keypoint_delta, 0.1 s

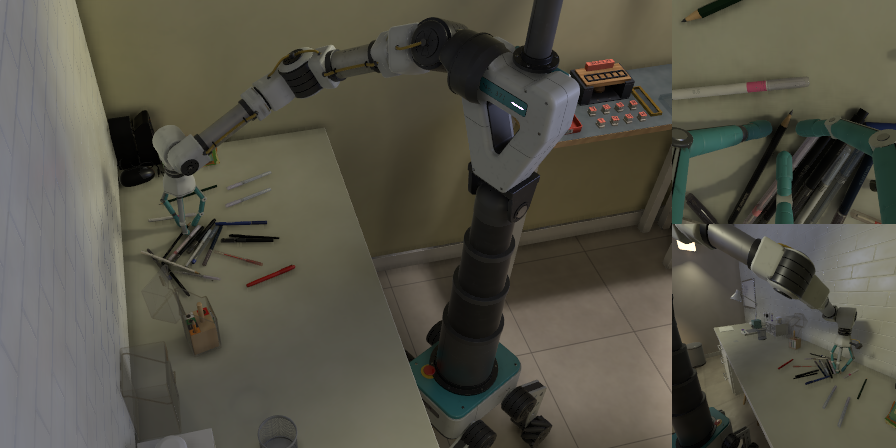R -401 1538 1464, -1 100 0, 91 1 -42, 26, tips 0 -20 200, 17 10 200, -17 10 199. Base. Camera 1554, 0 72 69, 100 0 0

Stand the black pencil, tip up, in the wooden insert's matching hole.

R500506500500500500500500500i501500500m500500500 B500500500
